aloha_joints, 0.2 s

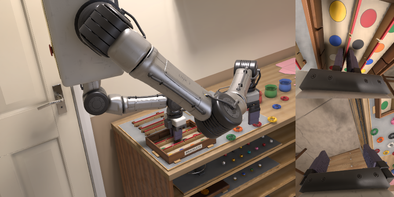R joints 41 15 -55 81 41 -95 48, 526 -78 225, 0 0 -100, 0 100 0, 94. L joints -6 -3 -5 89 -3 -83 17, 347 184 41, 0 0 -100, 21 -98 0, 14. Torso joints 602. Base. Camera -104 -1057 864, 24 87 -43, 94 -31 -11
[-0.109, -0.049, -0.084, 1.552, -0.057, -1.451, 0.294, 0.15, 0.709, 0.264, -0.964, 1.412, 0.708, -1.661, 0.840, 1.00, 0.602, 0.000, 0.000, 0.000]

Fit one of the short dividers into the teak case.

[-0.122, -0.048, -0.084, 1.633, -0.057, -1.519, 0.290, 0.15, 0.709, 0.264, -0.964, 1.412, 0.708, -1.661, 0.840, 1.00, 0.602, 0.000, 0.000, 0.000]
